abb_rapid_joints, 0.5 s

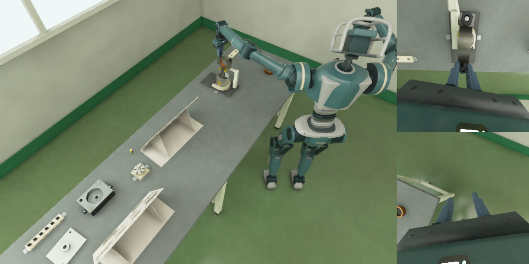R joints 88 44 -66 66 -108 90 19, 636 -349 328, 37 1 -93, 0 -100 -1, 44. L joints -53 120 33 46 -61 87 -162, 455 630 286, 0 -1 -100, -67 74 -1, 17. Torso joints 445. Base. Camera -1045 747 1409, 59 2 -81, 2 -100 -1
T_ROB_R: MoveAbsJ [88.2,43.8,-65.7,66.2,-107.8,89.5,18.8], vmax, fine, tool0;
T_ROB_R: g_MoveTo 43.9;
T_ROB_L: MoveAbsJ [-52.7,119.5,33.1,46.0,-60.7,86.6,-162.2], vmax, fine, tool0;
T_ROB_L: g_MoveTo 16.7;
Set_torso [444.7];
Set_base [0.0,0.0,0.0];

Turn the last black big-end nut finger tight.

T_ROB_L: MoveAbsJ [-52.4,119.4,33.0,46.4,-60.5,86.8,-161.9], vmax, fine, tool0;
T_ROB_L: g_MoveTo 26.6;
Set_base [-0.1,0.0,0.0];
